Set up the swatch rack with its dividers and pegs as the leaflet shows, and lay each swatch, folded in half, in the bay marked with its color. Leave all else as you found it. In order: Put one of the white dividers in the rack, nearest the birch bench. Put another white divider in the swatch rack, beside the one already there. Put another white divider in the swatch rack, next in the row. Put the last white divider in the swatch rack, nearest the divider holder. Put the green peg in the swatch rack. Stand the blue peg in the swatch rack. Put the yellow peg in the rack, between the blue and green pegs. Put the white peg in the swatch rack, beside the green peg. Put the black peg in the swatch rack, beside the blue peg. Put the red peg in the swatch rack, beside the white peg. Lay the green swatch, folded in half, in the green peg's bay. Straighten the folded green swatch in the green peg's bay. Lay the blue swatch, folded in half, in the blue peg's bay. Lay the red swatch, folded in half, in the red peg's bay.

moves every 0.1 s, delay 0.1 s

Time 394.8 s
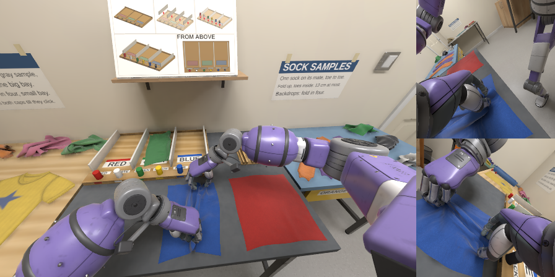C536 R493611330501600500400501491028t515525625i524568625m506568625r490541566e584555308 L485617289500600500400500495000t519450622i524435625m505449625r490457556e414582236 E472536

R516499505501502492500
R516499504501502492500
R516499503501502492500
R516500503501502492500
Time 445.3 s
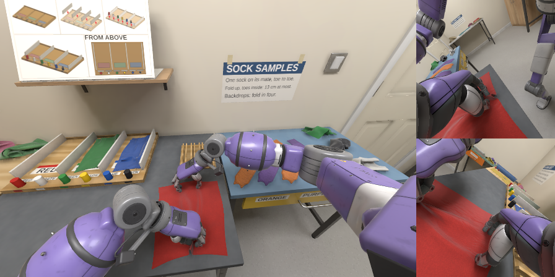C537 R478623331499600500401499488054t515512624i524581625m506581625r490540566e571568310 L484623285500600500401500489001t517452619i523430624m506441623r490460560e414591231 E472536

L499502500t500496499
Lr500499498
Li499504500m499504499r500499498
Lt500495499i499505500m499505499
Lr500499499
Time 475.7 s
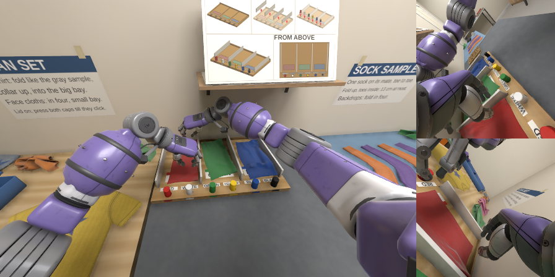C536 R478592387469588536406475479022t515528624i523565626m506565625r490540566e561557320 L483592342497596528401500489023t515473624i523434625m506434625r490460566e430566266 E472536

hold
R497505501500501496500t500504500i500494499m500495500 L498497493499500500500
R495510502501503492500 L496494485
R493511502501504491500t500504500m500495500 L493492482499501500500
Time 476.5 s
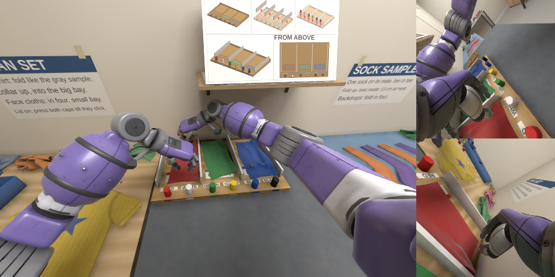C536 R476598388484591539402489485012t515533624i524560625m506560625r490540566e556556321 L480588334497596527401500490023t515473624i523434625m506434625r490460566e424567262 E472536

R495511505501504491500t501508498i499496499m500496499r500501498 L487495471497500499500
R495512504501504491500t500501500i501500500m500499500r500500501 L486496469
R495511505501504491500t500505499i500497500m500497499r500500499 L486497468497500500500
R495512506501504491500t499496502i501502501m500502501r500500501 L486496468497500500500
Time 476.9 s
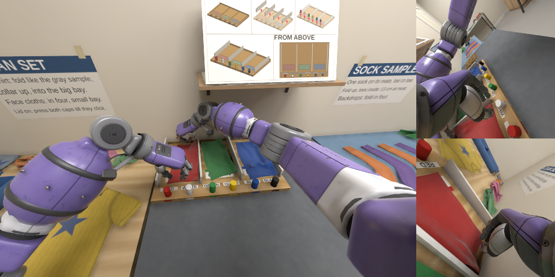C536 R474603390499592540401503490003t516539623i523557625m506557624r490541565e549554322 L475586322498597524401500489023t515472624i523434625m506434625r490460566e417570255 E472536

R495511505502504492500 L487497469497501500500
R497511503501503495500r500500501 L488498472497501500500
R499512501500501498500 L490499475497500500500
R501513500 L491500477497500499500
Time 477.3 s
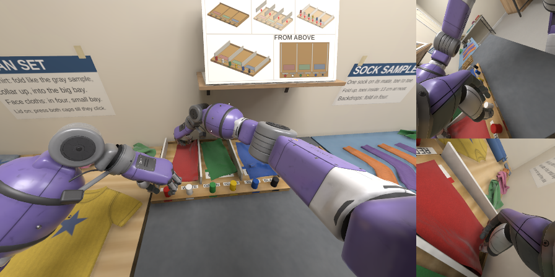C536 R473608392511590541401514496008t515535625i524559625m506558625r490540566e541553322 L469585308498598520401500490023t515472624i523434625m506434625r490460566e410572246 E472536

R500511500 L492500479497500499500
R500506500 L495500487
L498500496
hold
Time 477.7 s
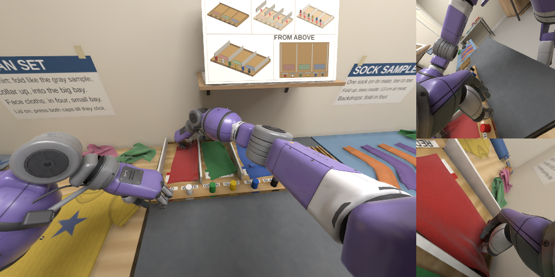C536 R473612392512590541401515496009t515535625i524559625m506559625r490540566e539555322 L466585300499598517401500490023t515472624i523434625m506434625r490460566e405573240 E472536

hold
hold
R500501500
hold
R500502500
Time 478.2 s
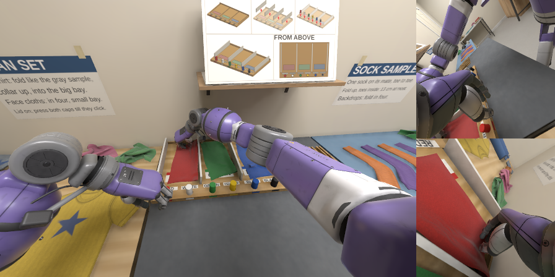C536 R473612392512590541401515496009t515535625i524559625m506559625r490540566e539555322 L466585299499599517401500490023t515472624i523434625m506434625r490460566e405573240 E472536

R499502500
R497501500
R496501500
R495502499
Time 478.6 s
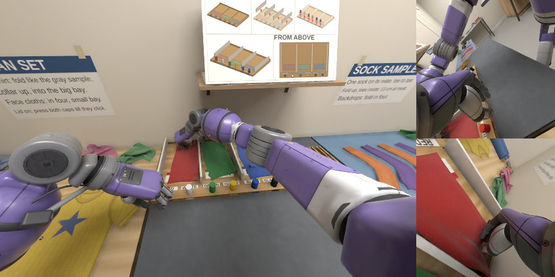C536 R473613392512590541401515496009t515535625i524559625m506559625r490540566e538555322 L466585299499599517401500490023t515472624i523434625m506434625r490460566e405573240 E472536

R495502499i500501500
R495502499
R495501500i500503501
R495501500
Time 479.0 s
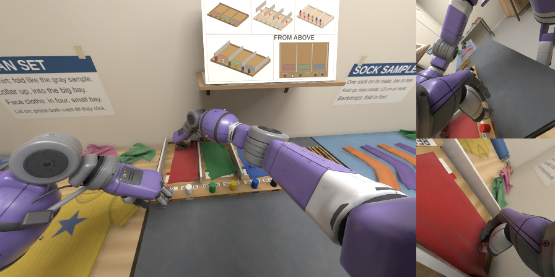C536 R470613392511590541401514496008t515535625i523556624m506559625r490540566e536555321 L466585299499599517401500490023t515472624i523434625m506434625r490460566e405573240 E472536

R495501500i500504502
R494501499i501505502
R494501499
R495501500i501505501
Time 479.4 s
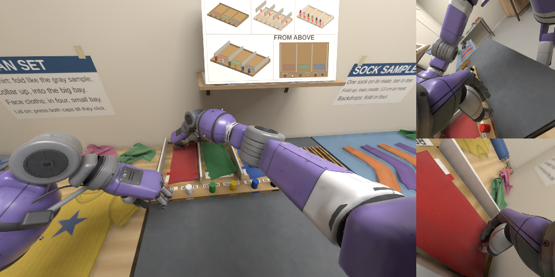C536 R468613392511590541401514496008t515535625i523557625m506559625r490540566e534555321 L466585299499599517401500490023t515472624i523434625m506434625r490460566e405573240 E472536

R496502500i501506501
R497501500
R498501500
Ri501505501
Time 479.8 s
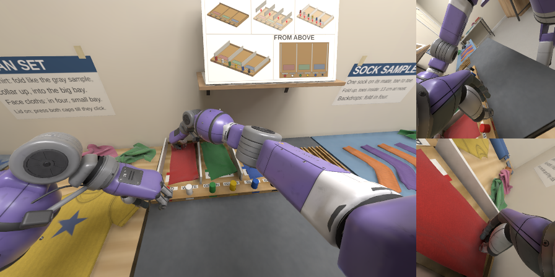C536 R467613392512590541401515496008t515535625i523558625m506559625r490540566e532555321 L466585299499599517401500490023t515472624i523434625m506434625r490460566e405573240 E472536

hold
Ri502505501
hold
R500499500
R502491498i501504502
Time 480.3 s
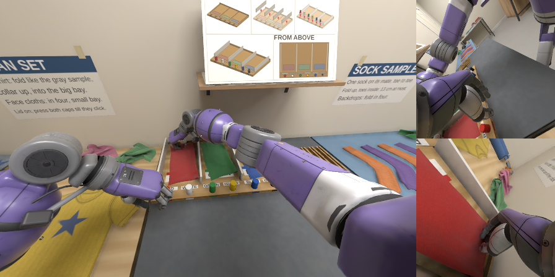C536 R466613392511590541401514496009t515535625i524560625m506559625r490540566e532555321 L466585299499599517401500490023t515472624i523434625m506434625r490460566e405573240 E472536

R504483496500501502500
R510477492500503507500i499498500
R517476489500506511500i499496499
R521479487499508514500i499496499
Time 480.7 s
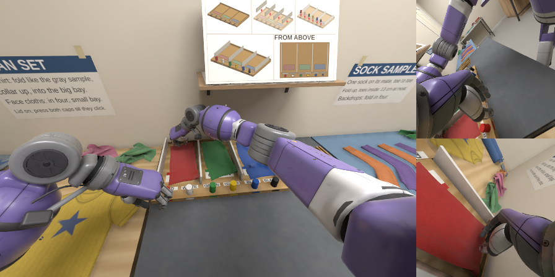C536 R469605389507591541400508499011t515535625i525562627m506559625r490540566e541554322 L466585299499599517401500490023t515472624i523434625m506434625r490460566e406573240 E472536

R522484486498509514500
R523491487498511511500
R524496488497514508500 L500500500
R523499488496515506500
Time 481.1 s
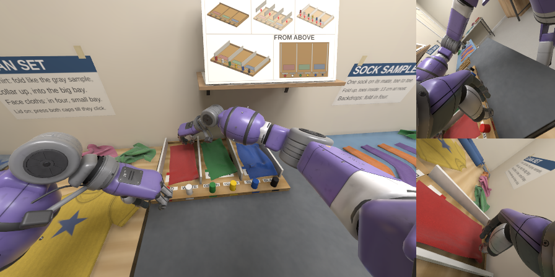C536 R479599383497592539402490515009t515535625i524559626m506559625r490540566e562556320 L466585299499599517401500490023t515472624i523434625m506434625r490460566e405573240 E472536

R523500487495515506500
R524500487495516506500e528498490
R524499488496516506500
R524500488496516505500
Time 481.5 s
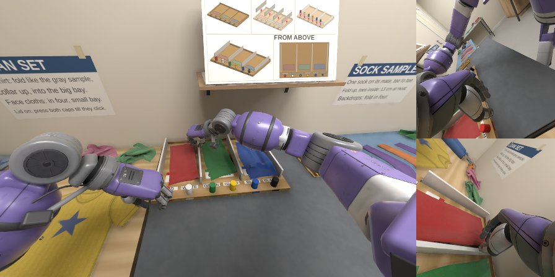C536 R489599378497594534409483538009t515535625i524559626m506559625r490540566e575557316 L466585299499599517401500490023t515472624i523434625m506434625r490460566e405573240 E472536

R524501488495515505500
R523502488493515504500
R523504488491515502500
R522504490491514501500
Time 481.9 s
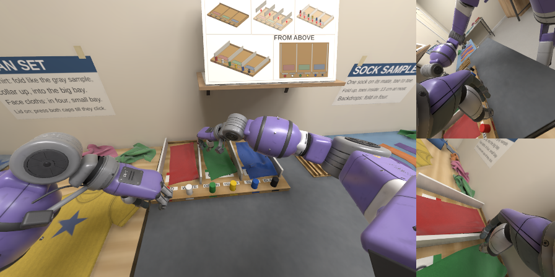C536 R499600372498596527422482560009t515535625i524559626m506559625r490540566e585557310 L466585299499599517401500490023t515472624i523434625m506434625r490460566e405573240 E472536

R523505490491514501500
R523505489491515502500
R523505489491515502500
R523506490490514501500
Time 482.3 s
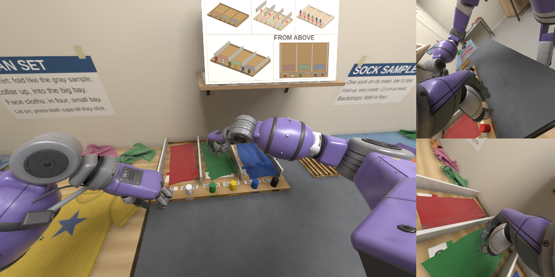C536 R510602367500599514438489577009t515535625i524559626m506559625r490540566e591555307 L466585299499599517401500490023t515472624i523434625m506434625r490460566e405573240 E472536

R523506490489512500500
R522508491487510499500
R520509492486508498500
R516508494487505498500
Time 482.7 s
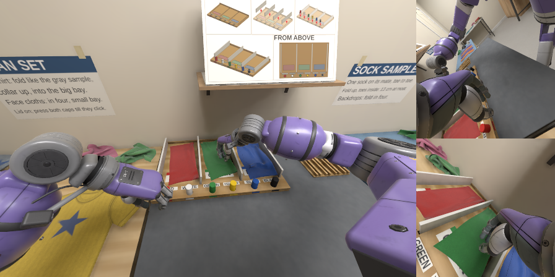C536 R519605362501600496452504588009t515535625i524559626m506559625r490540566e596553304 L466585299499599517401500490023t515472624i523434625m506434625r490460566e405573240 E472536

R511506496491503499500
R506503498495502499500
hold
R499499500500500500500
